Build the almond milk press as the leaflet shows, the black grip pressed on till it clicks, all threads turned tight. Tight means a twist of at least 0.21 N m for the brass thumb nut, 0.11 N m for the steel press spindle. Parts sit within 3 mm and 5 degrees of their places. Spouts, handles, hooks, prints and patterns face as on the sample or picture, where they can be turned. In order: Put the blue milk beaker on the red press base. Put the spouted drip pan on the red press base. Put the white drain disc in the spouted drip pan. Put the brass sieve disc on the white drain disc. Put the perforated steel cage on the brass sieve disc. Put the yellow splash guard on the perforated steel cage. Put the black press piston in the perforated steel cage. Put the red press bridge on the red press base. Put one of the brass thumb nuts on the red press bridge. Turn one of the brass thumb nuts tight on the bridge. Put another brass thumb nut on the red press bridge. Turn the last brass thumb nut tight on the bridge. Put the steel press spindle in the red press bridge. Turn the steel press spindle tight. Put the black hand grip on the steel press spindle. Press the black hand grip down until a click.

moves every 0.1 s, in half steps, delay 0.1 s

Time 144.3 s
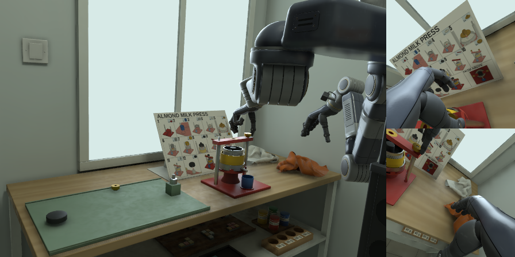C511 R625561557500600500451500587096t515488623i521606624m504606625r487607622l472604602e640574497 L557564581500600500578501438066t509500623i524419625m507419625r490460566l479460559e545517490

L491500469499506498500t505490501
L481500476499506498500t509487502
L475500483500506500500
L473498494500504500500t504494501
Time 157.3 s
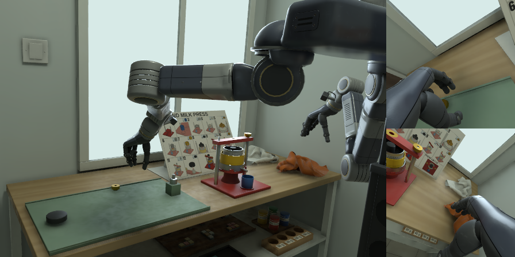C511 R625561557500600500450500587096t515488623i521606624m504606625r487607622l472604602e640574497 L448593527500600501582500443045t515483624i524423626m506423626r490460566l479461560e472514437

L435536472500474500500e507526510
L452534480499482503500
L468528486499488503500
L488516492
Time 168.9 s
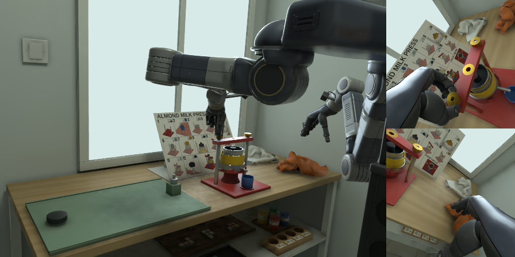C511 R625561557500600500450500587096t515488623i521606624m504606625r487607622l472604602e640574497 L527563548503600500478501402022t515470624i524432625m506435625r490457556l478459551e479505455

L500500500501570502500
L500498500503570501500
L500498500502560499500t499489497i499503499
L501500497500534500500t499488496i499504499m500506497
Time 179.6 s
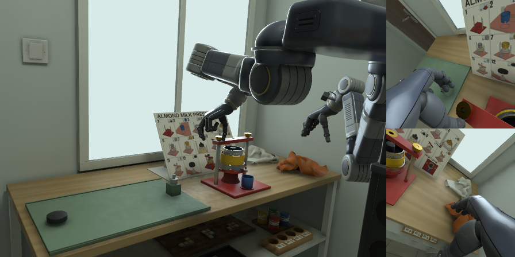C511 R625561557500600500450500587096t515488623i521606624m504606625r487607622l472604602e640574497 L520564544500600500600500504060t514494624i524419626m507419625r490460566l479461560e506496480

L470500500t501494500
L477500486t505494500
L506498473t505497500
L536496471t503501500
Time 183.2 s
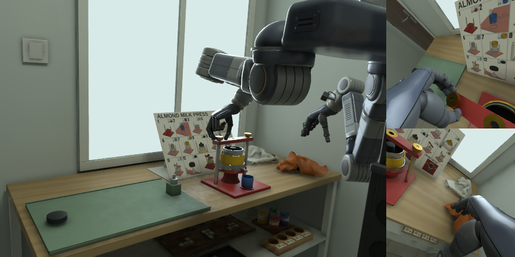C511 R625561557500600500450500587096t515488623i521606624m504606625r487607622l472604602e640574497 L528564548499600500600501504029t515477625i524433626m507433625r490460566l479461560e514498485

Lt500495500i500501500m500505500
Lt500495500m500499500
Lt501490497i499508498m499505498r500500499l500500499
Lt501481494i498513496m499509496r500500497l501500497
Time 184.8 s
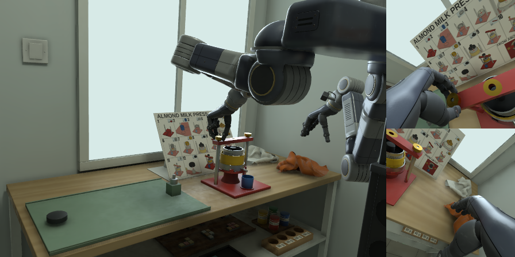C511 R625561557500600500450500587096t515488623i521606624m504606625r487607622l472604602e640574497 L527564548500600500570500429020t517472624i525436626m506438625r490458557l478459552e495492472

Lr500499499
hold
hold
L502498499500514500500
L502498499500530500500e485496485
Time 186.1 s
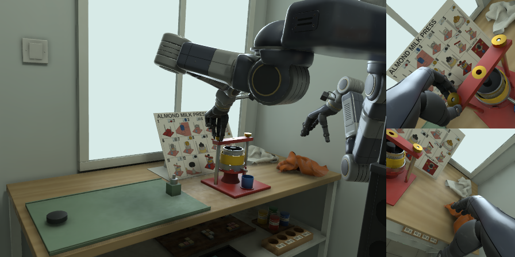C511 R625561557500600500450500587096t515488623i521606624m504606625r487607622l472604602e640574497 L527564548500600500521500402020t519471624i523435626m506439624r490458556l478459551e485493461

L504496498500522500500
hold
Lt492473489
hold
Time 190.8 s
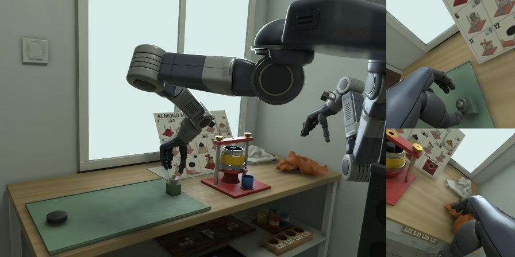C511 R625561557500600500450500587096t515488623i521606624m504606625r487607622l472604602e640574497 L487591519500600500576500435044t515483624i524424625m506423625r490460566l479461560e472505439

L501538497e503526507
L501532497e505520511
L501522497e503512507
L502510499
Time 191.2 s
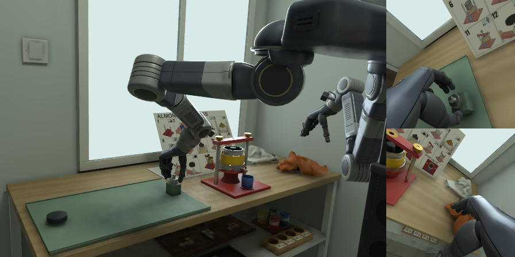C511 R625561557500600500450500587096t515488623i521606624m504606625r487607622l472604602e640574497 L487598519500600500576500435044t515483624i524424625m506423625r490460566l479461560e473509441

hold
hold
Lt500496500i500504500m500503500
Lt500495500i500505500m500504500
Li500505500m500504500
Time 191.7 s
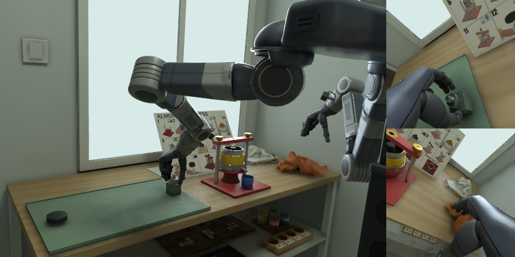C511 R625560557500600500450500587096t515488623i521606624m504606625r487607622l472604602e640574497 L487599519500600500576500435041t515481624i524426625m506425625r490460566l479461560e473510441

Lt500496500i500505500m500504500
Lt500497500i500505500m500504500
Lt500497500i500505500m500504500
Lt499496500i500505500m500504500
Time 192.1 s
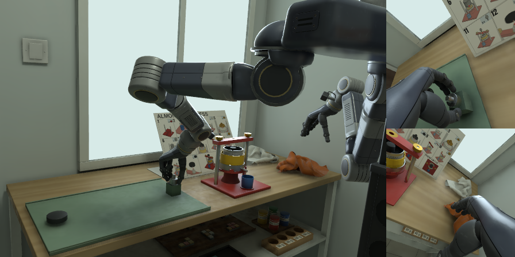C511 R625561557500600500450500587096t515488623i521606624m504606625r487607622l472604602e640574497 L487599519500600500576500435031t516477624i524431625m506430625r490460566l479461560e473510441

Li500505500m500504500
Lt500496500i500505500m500504501
Lt500501500i500500499m500504501
Li500499500m500505500
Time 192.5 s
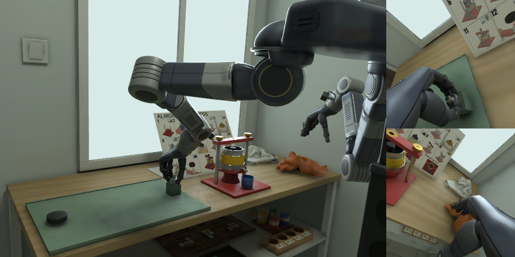C511 R625561557500600500450500587096t515488623i521606624m504606625r487607622l472604602e640574497 L487599519500600500576500435024t515474624i524436626m506434625r490460566l479461560e473510441

Lt500498500i500502500m500501500
Lt501491498i499505499m500502498r500500499l500500499
Lt501486497i499507498m500503498r500500497l501500497
L501496497t501489498i499505499
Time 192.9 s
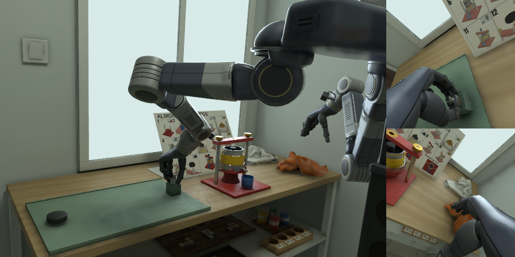C511 R625561557500600500450500587096t515488623i521606624m504606625r487607622l472604602e640574497 L487599519500600500576500435022t515474624i524437625m506436625r490460565l479461559e473510441

L501486497t501489498m500504499r500500497l501499497
L502472499i499506498r500500497l501499497
L502454499i499507498m500505498r500500497
Re502500499 L503438503r500500497l500500498e499460498
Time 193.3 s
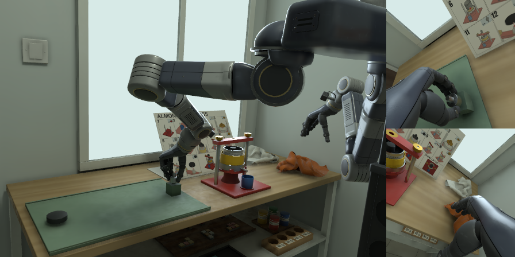C511 R625561557500600500450500587096t515488623i521606624m504606625r487607622l472604602e640574497 L487595519500600500576500435021t515473625i524437626m507436625r490460561l479460555e473507440

L514430507500496500500t501488497i499507498m499506498r500500497l500500498e503454507
L527424517500492500500t501486496i499508498m499506498l500500498e509460520
L542424527500486500500t501485496r499499498l500499498e521468543
L556426539500482500500e527474558
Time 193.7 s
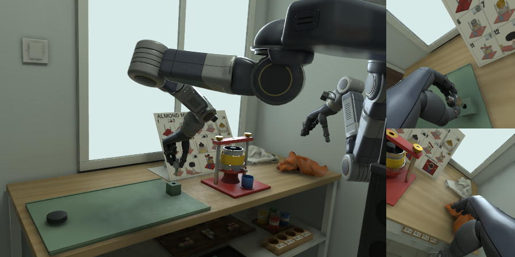C511 R625560557500600500450500587096t515488623i521606624m504606625r487607622l472604602e640574497 L490582521500600501578500437021t515473624i524437626m506437625r491460558l479460553e473499441

L566430546500480500500e538478571
L569432548500478500500t502486496r500499499l500499499e547478578
L571432548498478501500e556478578
L569432548500478500500e560478572
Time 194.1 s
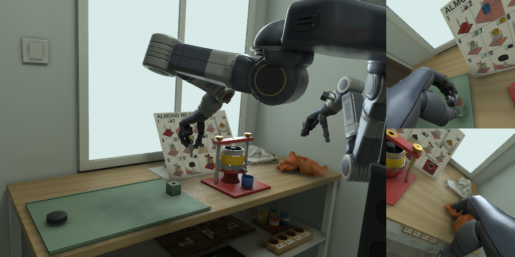C511 R625561557500600500450500587096t515488623i521606624m504606625r487607622l472604602e640574497 L503567531500600501586500450021t514472624i524437626m506437625r490459557l479459551e481494456

L569432548500478500500r500498499e565482568
L568434547500478500500e573484566
L572446549500478500500e581490565
L575460552500478500500e592498565
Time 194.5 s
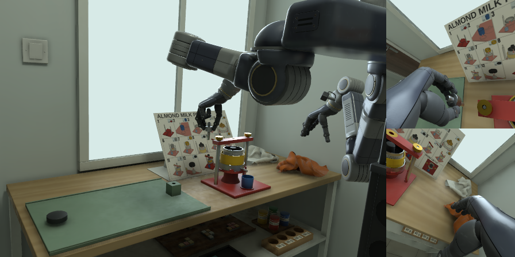C511 R625561557500600500450500587096t515488623i521606624m504606625r487607622l472604602e640574497 L520550543500600500595500467021t515472624i524437626m506437625r490457556l478458551e500489475

L578478553500476500500e604510564
L578494553501476502500e614518557
L566506546501480502500
L552516534502486499500
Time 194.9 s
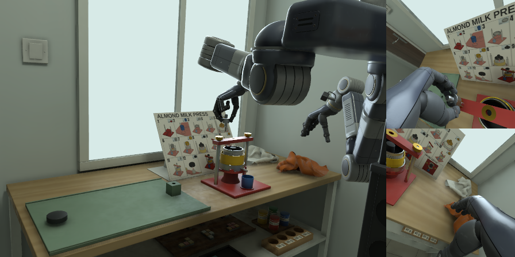C511 R625561557500600500450500587096t515488623i521606624m504606625r487607622l472604602e640574497 L538547556500600500599500485021t515472624i524437626m506437625r490457556l478458551e524492487

L531524521502490499500
L515524509
L503514503503498501500
hold
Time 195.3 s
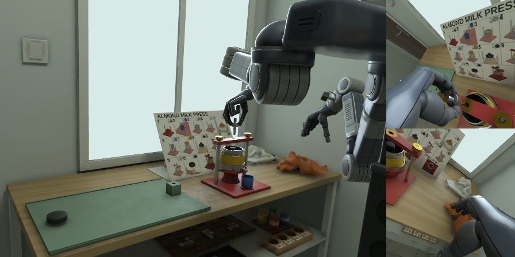C511 R625561557500600500450500587096t515488623i521606624m504606625r487607622l472604602e640574497 L544552560500600500600500491021t515472624i524437626m506437625r490457556l478458551e532496490

hold
hold
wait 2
L498498495i498509497
hold
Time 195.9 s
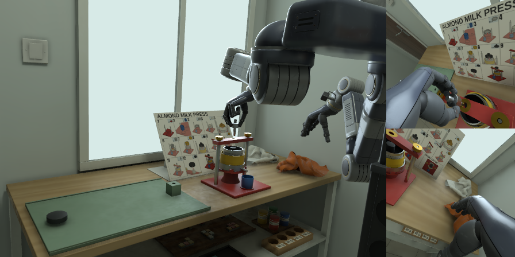C511 R625561557500600500450500587096t515488623i521606624m504606625r487607622l472604602e640574497 L544552561500600501600501491021t515472624i524437626m506437625r490457556l478458551e532496490

L498496495
hold
hold
L501508497
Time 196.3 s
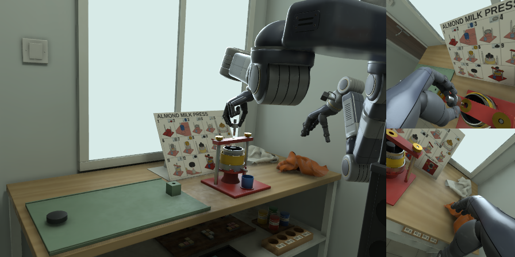C511 R625561557500600500450500587096t515488623i521606624m504606625r487607622l472604602e640574497 L544552560500600501600501491021t515472624i524437626m506437625r490457556l478458551e531496490

L501516497501500502500
L498518496
L498514496
L498506496
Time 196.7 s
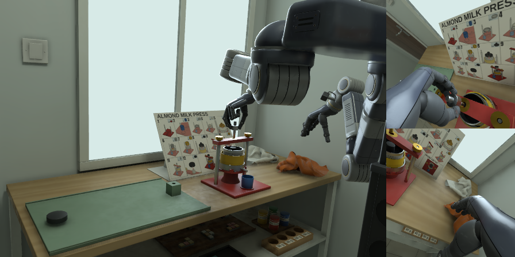C511 R625561557500600500450500587096t515488623i521606624m504606625r487607622l472604602e640574497 L544556560499600501600501491021t515472624i524437626m506437625r490457556l478458551e532498490

L498500496
hold
hold
L501506497
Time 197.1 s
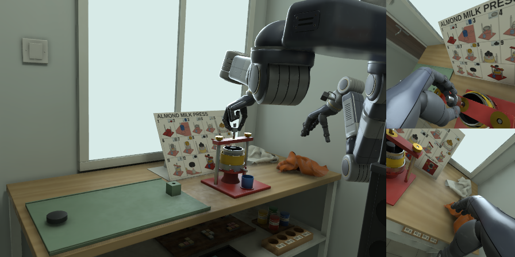C511 R625561557500600500450500587096t515488623i521606624m504606625r487607622l472604602e640574497 L543556560499600501600501491021t515472624i524437626m506437625r490457556l478458551e532498490

L501514497
L498514496
L498512496502504499500
L498506496502526499500
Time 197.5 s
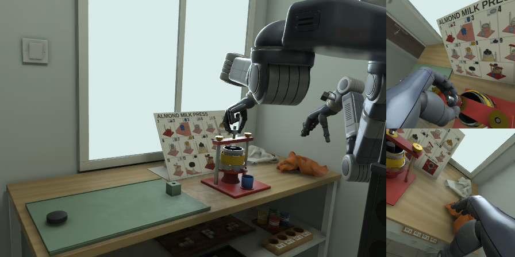C511 R625561557500600500450500587096t515488623i521606624m504606625r487607622l472604602e640574497 L544560561499600501599501490021t515472624i524437626m506437625r490457556l478458551e531500490

L498500496500552500500t501486496e444480487
L498498496500574500500
L499498498500588500500
L499500498500594500500e410486459
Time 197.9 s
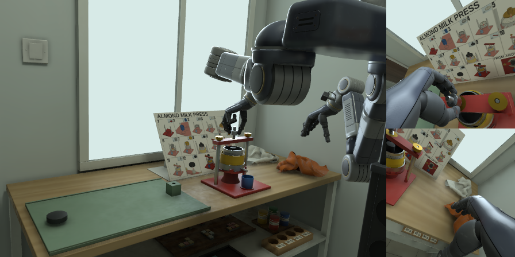C511 R625561557500600500450500587096t515488623i521606624m504606625r487607622l472604602e640574497 L544560561499600502586501449021t515473624i523437626m506437625r490457556l478458551e520497487

L498498496500596500500
L498498496499594498500e420502452
L499500498501592497500
L499498498502582499500e446520460
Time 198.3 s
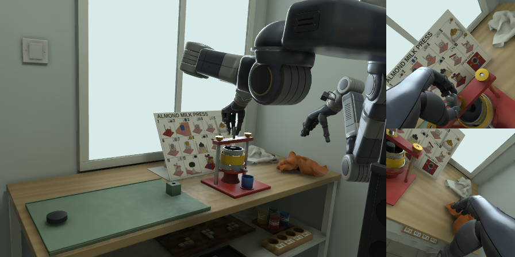C511 R625561558500600500450500587096t515488623i521606624m504606625r487607622l472604602e640574497 L544560561501600501523501403021t515473624i523437626m506437625r490457556l478458551e498496475

L499498498502564499500
L499498498502536499500t499487496
hold
hold
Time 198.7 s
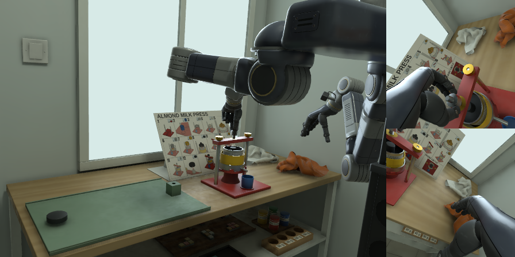C511 R625561557500600500450500587096t515488623i521606624m504606625r487607622l472604602e640574497 L544560561501600502492502400021t514472624i524437626m506437625r490457556l478458551e493499471

L497498499499500498500
hold
hold
Lt500489498i499507498m500504499
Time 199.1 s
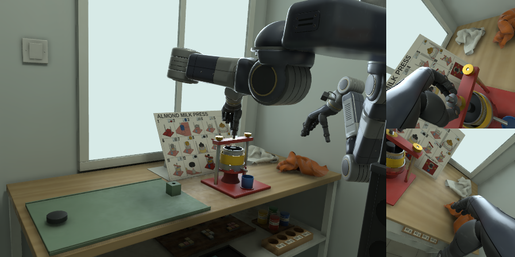C511 R625561557500600500450500587096t515488623i521606624m504606625r487607622l472604602e640574497 L544560561502600501492502400022t515474624i524437625m506437625r490457556l478458551e493500471

Lt500496499i500502499m500501499
Lt500501500i500499500m500499500
Lt500502500i500498500m500498500
Lt500503500i500497500m500497500
Lt500504500i500496500m500495500
Lt500511500i500487500m500487500r500502504l500500503
Lt500511500i500485500m500485500l500501503
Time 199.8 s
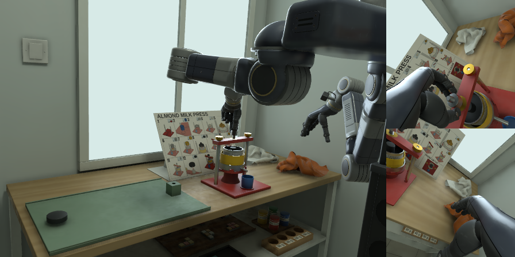C511 R625561557500600500450500587096t515488623i521606624m504606625r487607622l472604602e640574497 L543560561502600501492502400031t514478624i524432626m506432625r490457556l478458551e493500471

Lr500502507l501502506
Lr500500504l500501504
Lr500500504l500500503
Ll500500502
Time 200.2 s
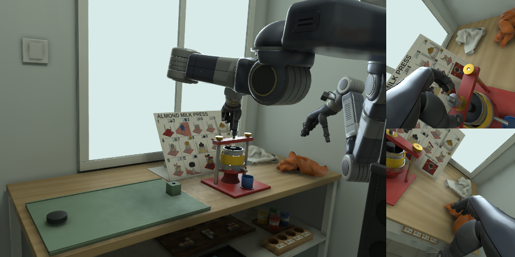C511 R625561557500600500450500587096t515488623i521606624m504606625r487607622l472604602e640574497 L544560561502600501492502400054t514487624i524419626m506418625r490459563l478460557e493500471

L502500499r500500502
L505500515498500501500
L503500531497498503500r500501501l500500501
L490500528499492503500r500501501e524498520
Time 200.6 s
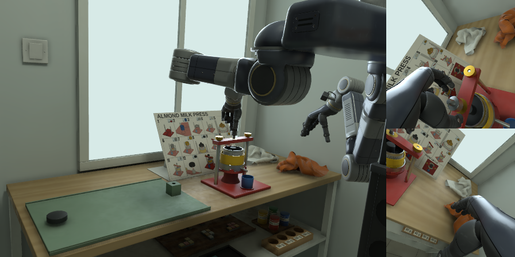C511 R625561557500600500450500587096t515488623i521606624m504606625r487607622l472604602e640574497 L544560565501600500493500400055t514489624i524419626m506418625r490459565l478460559e496500474

L477498517500486500500t501499500
L474498516502482499500t500494500l501501501
L481498521502480499500t500492500
L497500523500482500500t501490500
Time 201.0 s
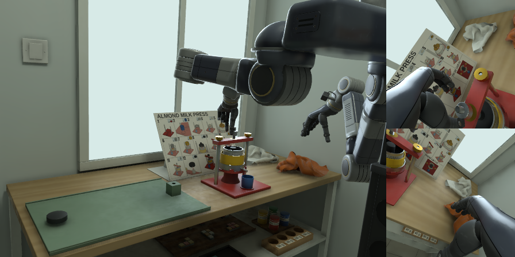C511 R625560557500600500450500587096t515488623i521606624m504606625r487607622l472604602e640574498 L540560568501600500503500400060t514494624i524419626m506418625r490460566l479461560e498500475

L511500519500482500500t502490500
L523500512502482499500t505491500
L530498504502482499500t508493501
L531500491500480500500t510498501
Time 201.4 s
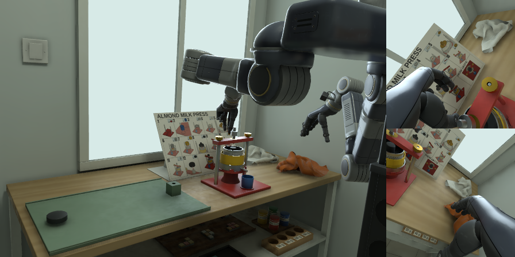C511 R624561557500600500450500587096t515488623i521606624m504606625r487607622l472604602e640574498 L541560572501600500518500402046t509479623i524419626m506418625r490460566l479461560e504499479

L529500481500480500500t510504501
L520502471500480500500t509510501e511482504
L503502466501480502500t505514501e499486498
L483498470503482501500t501511500e491490495
